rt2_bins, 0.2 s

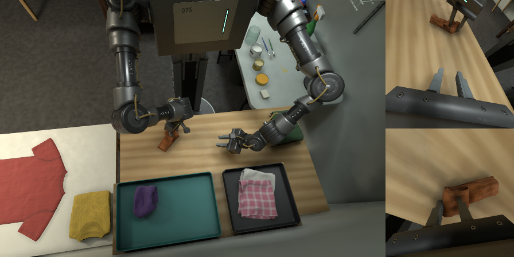R 331 -152 820, 11 -12 -99, 70 -70 16, 33. L 440 67 883, -33 -61 -72, -88 47 0, 30. Base. Camera 734 -165 1831, -37 11 -92, 16 99 5

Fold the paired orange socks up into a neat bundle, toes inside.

0 129 127 128 127 127 128 190 128 128 128 128 128 128 184 128 128 128
